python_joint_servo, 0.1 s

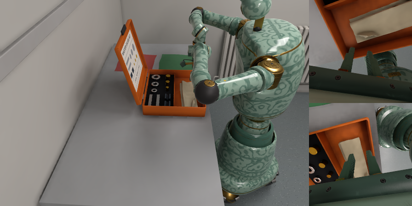R joints 110 34 -88 130 -119 111 -31, 376 -102 137, 1 0 -100, -100 -2 -1, 28. L joints 106 37 -85 131 -122 115 29, 378 120 131, 0 0 -100, -46 -89 0, 28. Torso joints 226. Base. Camera 473 1160 861, 10 -78 -62, -99 -10 -2
right.servo_j([1.919, 0.594, -1.535, 2.265, -2.069, 1.932, -0.547])
right.gripper.move(0.028)
left.servo_j([1.852, 0.651, -1.488, 2.283, -2.130, 2.002, 0.499])
left.gripper.move(0.028)
torso.move(0.226)
base.move(0.000, 0.000, 0.000)

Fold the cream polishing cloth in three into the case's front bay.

left.servo_j([1.871, 0.653, -1.509, 2.286, -2.111, 1.976, 0.346])
